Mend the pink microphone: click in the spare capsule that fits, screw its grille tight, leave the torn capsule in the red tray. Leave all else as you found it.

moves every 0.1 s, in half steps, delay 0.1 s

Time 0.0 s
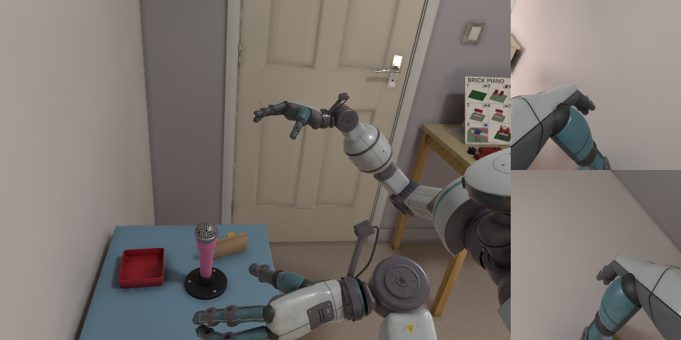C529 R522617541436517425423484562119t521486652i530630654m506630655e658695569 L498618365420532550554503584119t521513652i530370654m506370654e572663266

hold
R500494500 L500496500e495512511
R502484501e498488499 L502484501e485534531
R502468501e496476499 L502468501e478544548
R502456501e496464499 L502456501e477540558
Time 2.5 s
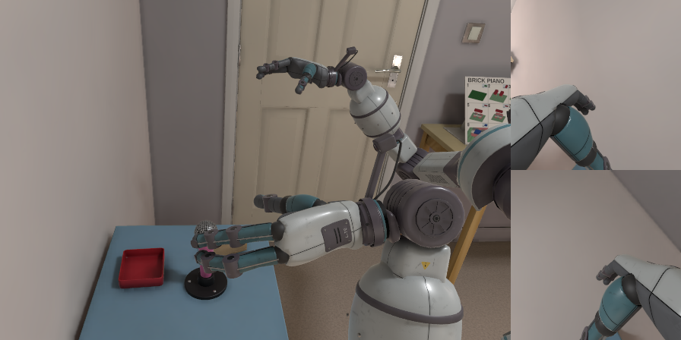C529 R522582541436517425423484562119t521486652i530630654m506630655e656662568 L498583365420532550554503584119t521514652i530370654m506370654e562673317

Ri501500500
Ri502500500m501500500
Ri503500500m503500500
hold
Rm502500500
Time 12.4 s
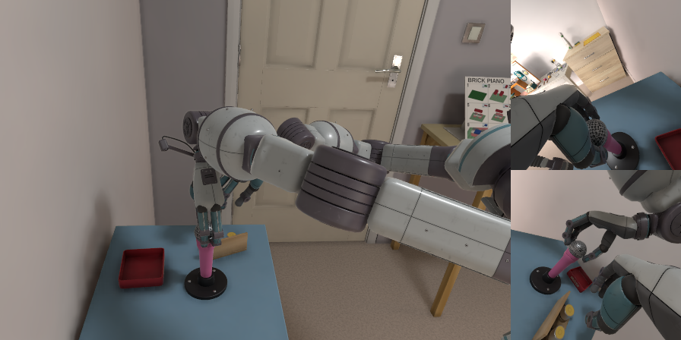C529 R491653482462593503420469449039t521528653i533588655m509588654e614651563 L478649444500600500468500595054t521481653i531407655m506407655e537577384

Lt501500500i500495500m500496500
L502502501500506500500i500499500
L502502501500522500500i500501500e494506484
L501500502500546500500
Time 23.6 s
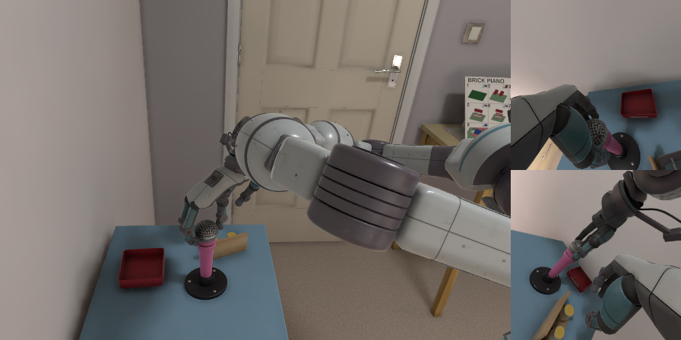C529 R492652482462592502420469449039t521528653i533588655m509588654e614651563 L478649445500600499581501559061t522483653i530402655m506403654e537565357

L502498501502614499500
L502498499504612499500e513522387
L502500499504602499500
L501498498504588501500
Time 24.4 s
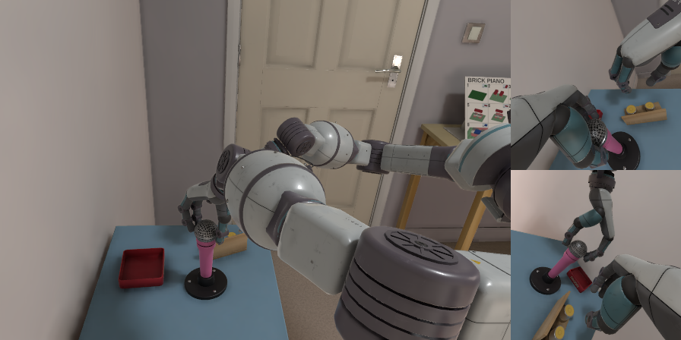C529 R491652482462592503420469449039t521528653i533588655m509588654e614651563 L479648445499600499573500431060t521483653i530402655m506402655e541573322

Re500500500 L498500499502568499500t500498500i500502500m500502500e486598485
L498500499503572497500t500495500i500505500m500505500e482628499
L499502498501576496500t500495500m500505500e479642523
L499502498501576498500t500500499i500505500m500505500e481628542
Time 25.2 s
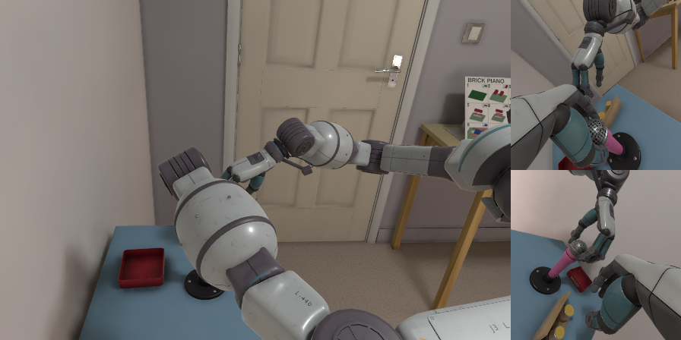C529 R491653482462593503420469449039t521528653i533588655m509588654e614651563 L479648444499600501486501401050t523478653i530408654m506408654e535609327

L499498502501442498500i500515497m500507499
L499500502500428500500t501477495i500514497m500506499
L499500504500422500500t501479496i500513498e512454460
L499500504500422500500t501481497i499511498m500505499
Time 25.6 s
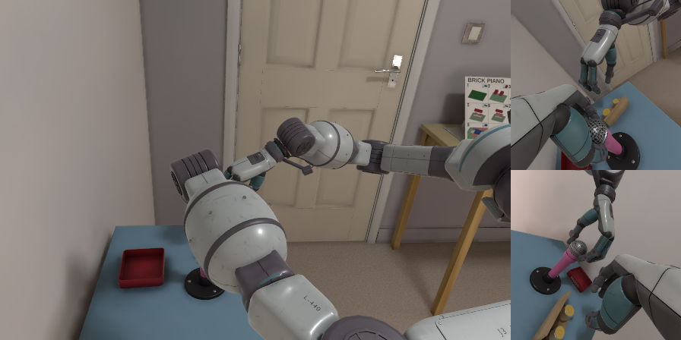C529 R491652482462592503420469449039t521528653i533588655m509588654e614651563 L479648444500600500517500402048t522477653i530409654m506409654e537606322

L499500504502424501500t501483497i499510498e507488483
L499500502502424501500t501485498i499508499m500503500e500516500
L499500502500420500500t501486498i500507499
L499502502500414500500t502487498
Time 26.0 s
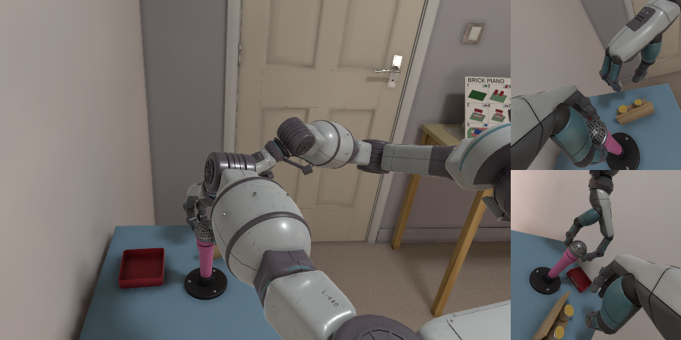C529 R491652482462592503420468449039t521528653i533588655m509588654e614651563 L479648445500600500565500424049t521478653i530409654m505408654e538602318

L499500504498410499500t502488499i500507499
L498502501498400499500t502489499e481476572
L498502501498392499500i499506499m500503499
L498502501498384499500e478482608
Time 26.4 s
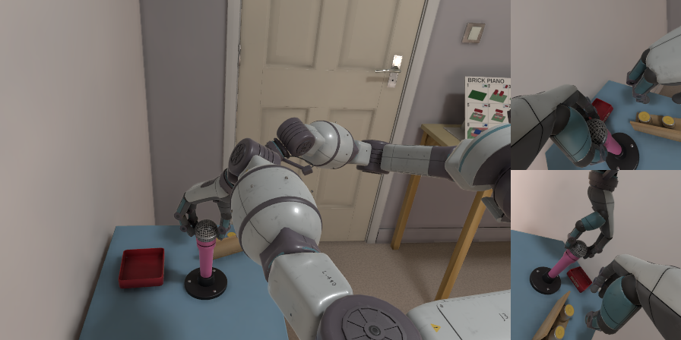C529 R491652482462593503420469449039t521528653i533588655m509588654e614651563 L479648445500600501597500477049t521478653i530408655m505408654e535599326

L500502500496382499500t501489498e481482620
L500502500494380498500e491440631
L500504500495380496500i500507499e503404632
Re500500500 L501502498497380497500t502488499i500508499m501504500e514392636
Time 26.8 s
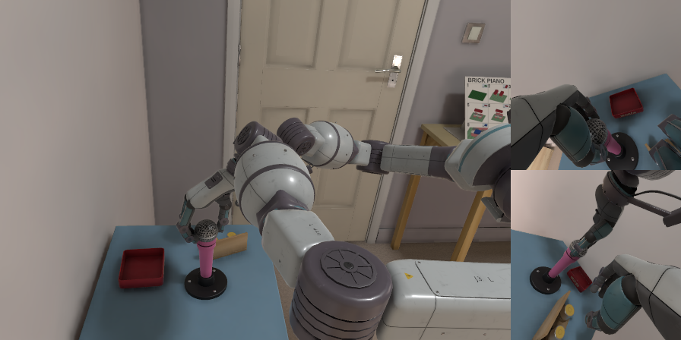C529 R491653482462593503420469449039t521528653i533588655m509588654e614651563 L478648445500600502584499554049t521477653i530408654m505408654e532594348

L503502497497380497500t503485498i500509498e523408634
L502500499497380497500e528430631
L502500499499386498500t501489498i499507499m500503499
L502500501499408498500t499497500i500502500m500501500e510512572
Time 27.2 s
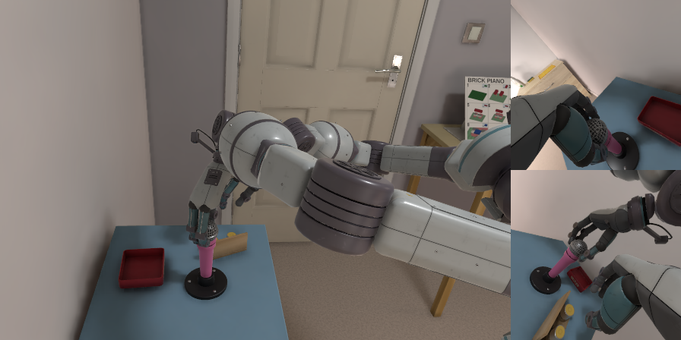C529 R492653482462593503420469449039t521528653i533588655m509588654e613652563 L478648444500600501517499599049t523477653i530408654m506408654e536575373

L502502499499442498500t499501500i500501500m500500499e506514543
L502500501499490498500t500501500i500499500m500499500
L502502501501534498500t501501500i500499500m500499500e496498480
L501498502500578500500i500498500m500498500
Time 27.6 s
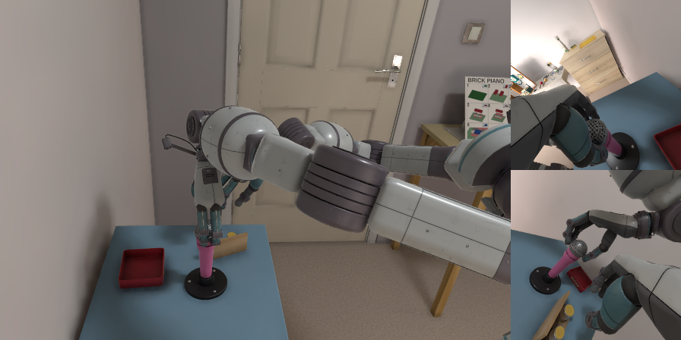C529 R491653482462593503420469449039t521528653i533588655m509588654e614651563 L478649444500600500475500597052t522480653i530407654m506407654e537576382

L500500500500604500500t500503500i500497500m500496500e500456431
L501498502500616500500i500496500m500496500
L501498502500618500500e506450402
L503500503500620500500t499501500
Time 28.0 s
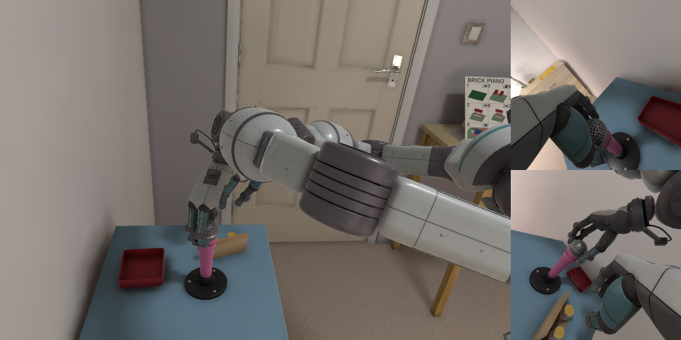C529 R491652482462592503420469449039t521528653i533588655m509588654e614651563 L478648444500600500537500593058t522481653i530404654m506403654e537569370

L502498501502620501500e508472381
L502500499502618499500e510486374
L502498499502618499500
L502498499502612499500m500499501e511518378
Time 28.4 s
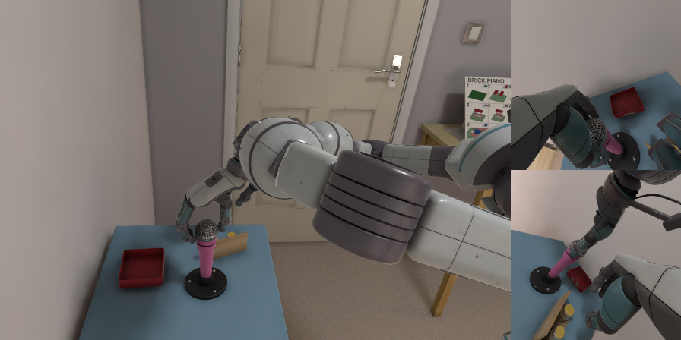C529 R491653482462592502420469449039t521528653i533588655m509588654e614651563 L478648445500600499594500535060t522483653i530402654m506402654e538564349

L502500499504606499500
L500500500504596499500e510532411
L500502500504586499500
L498500499504578499500
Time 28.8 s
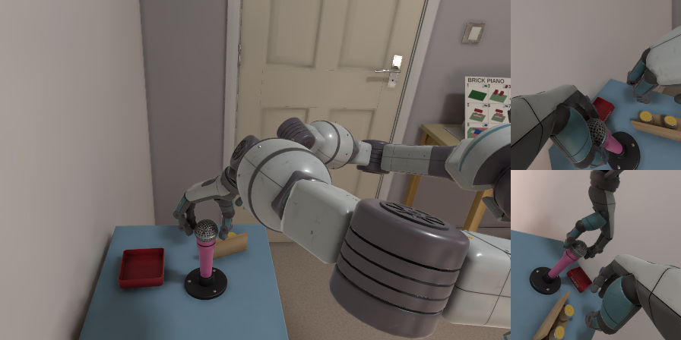C529 R491652482462592503420469449039t521528653i533588655m509588654e614651563 L479648445500600499593499463061t521483653i530402654m506401655e540568329

L501500498502572499500e499546460
L499498498502570499500
L498498499502568499500
L498502499502568499500t500497500i500502500m500503500e484602491
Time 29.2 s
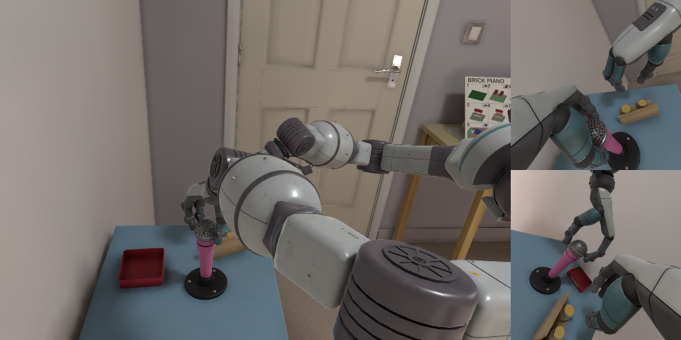C529 R491652482462592503420469449039t521528653i533588655m509588654e614651563 L479648445499600499562500422061t521483653i530402654m506401655e540576321

L500502500502572499500t500495500i500505500m500506500e480632504
L499504498501576498500t500495500e481644523
L499500498501576498500t499500500i500505500m500505500e482620547
L498502499501568498500t499496499i499502500m500501499
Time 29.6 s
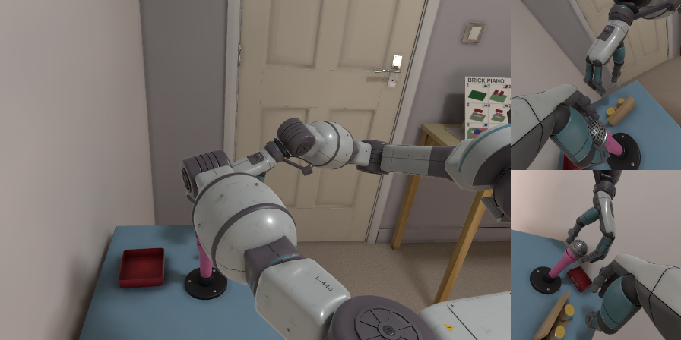C529 R491652482462592503420469449039t521528653i533588655m509588654e614651563 L479648445498600500517500401053t522480653i530406654m506406655e537599321

L500502500499554498500t500485498i499507499m500503499
L499500502499530498500t501475496i499513498m500506498
Lt501475495i500514497m500507498
Li500515497m500508498
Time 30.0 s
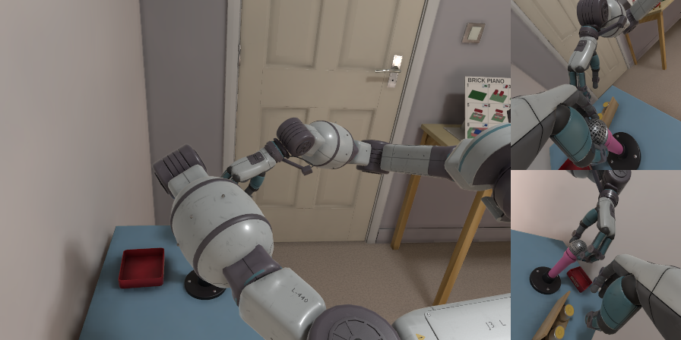C529 R491653482462593503420469449039t521528653i533588655m509588654e614651563 L479648444499600501480500402049t523478653i529408654m506409654e535609329

L501500502t500479496i500513498m500507499
Lt500483497i500511498m500506499
L501500502500486500500t499485497i500509498m500505499
L499500502500464500500t499486498i500507499m501504499
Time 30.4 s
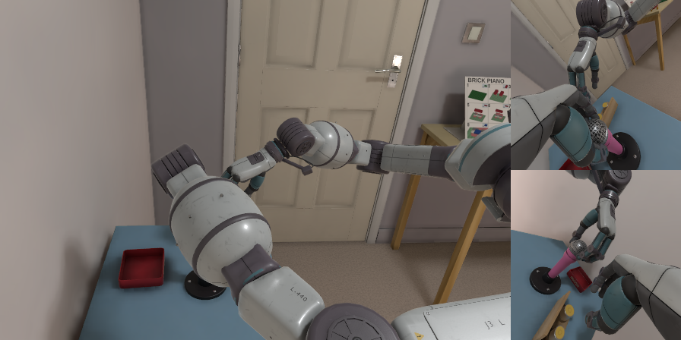C529 R491652482462593503420469449039t521528653i533588655m509588654e614651563 L479648444499600500480500402048t523478653i530409654m505410654e535609330

L499500502500444500500t500487498i500506499m501503499e512466451
L499500502501430498500
L499500502502424501500t500487498e513444456
L499500502502422501500
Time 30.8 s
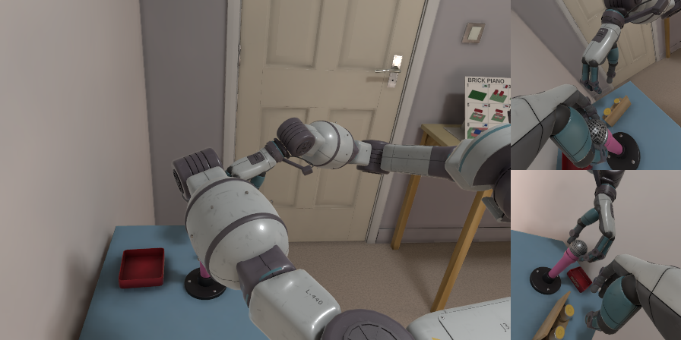C529 R492652482462592503420469449039t521528653i533588655m509588654e614651563 L479648444500600500520500402049t521478653i530409654m506409654e536604322

L499500502502424501500
L499500502500424500500t501486498e501488498
L499500502500422500500
L498500501500418500500
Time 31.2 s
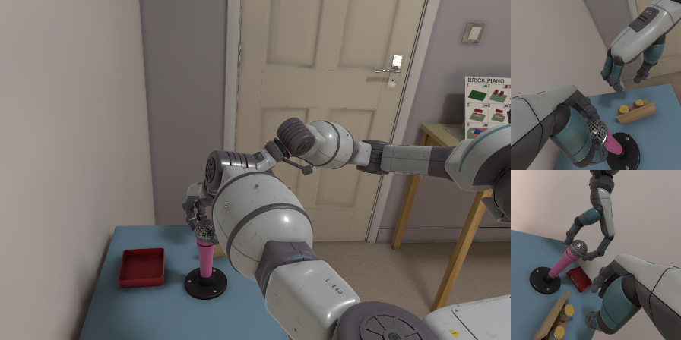C529 R492653482462593503420469449039t521528653i533588655m509588654e614651563 L479648445500600500567500426049t521478653i530408654m506409654e538596318

L498500501500414500500t503486498i499508499m500505499
L498500501498406499500e485476556
Re506494502 L499500502498398499500
L498500501498392499500
